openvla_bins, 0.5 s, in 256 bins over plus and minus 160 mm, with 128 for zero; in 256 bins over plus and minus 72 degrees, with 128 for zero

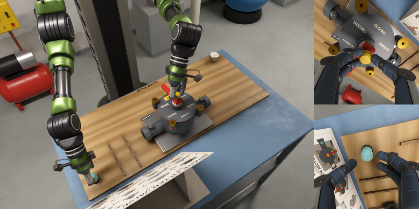R -241 248 855, 4 60 80, -42 -71 56, 36, tips 0 -27 145, 12 26 147, -12 26 146. L 77 -40 899, 7 59 81, -44 75 -50, 13, tips 0 15 144, 12 -13 146, -12 -16 146. Base. Camera 903, -5 -61 -79

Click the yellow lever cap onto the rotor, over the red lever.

128 128 128 128 128 128 74 128 128 128 128 128 128 128 128 128 129 137 140 128 128 128 0 128 128 128 128 128 128 128 128 128 128 128 128
